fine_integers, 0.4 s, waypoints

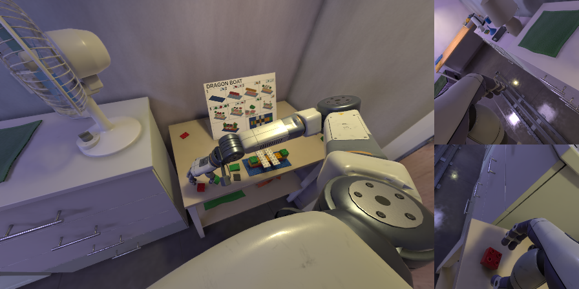R 396 -125 58, 0 0 -100, 51 86 0, 50, tips 15 14 124, 23 79 125, 6 80 125, -10 41 66, -22 39 60. L 323 242 522, -5 4 -100, -45 -89 -2, 96, tips 15 12 123, 21 -106 124, 4 -106 125, -13 -107 122, -28 -104 102. Base. Head -29 48. Camera 119 -38 601, 58 -33 -74, -49 -87 0
39566,-12476,5796,-8271,-30306,49,5005,1493,1431,12440,2344,7919,12524,638,7954,12535,-978,4063,6573,-2171,3936,5974,32348,24242,52162,-30230,7253,894,9600,1502,1198,12309,2111,-10566,12424,400,-10620,12530,-1256,-10690,12154,-2816,-10437,10222,0,0,0,-5111,8403

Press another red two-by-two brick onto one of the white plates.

39642,-11308,4951,-7748,-30451,-31,5023,1490,1457,12439,2341,7924,12522,635,7993,12526,-977,4063,6578,-2156,3937,5985,32290,24189,52174,-30235,7256,888,9600,1500,1194,12310,2112,-10563,12425,400,-10616,12531,-1257,-10692,12153,-2817,-10434,10224,4,-1,0,-5094,8403
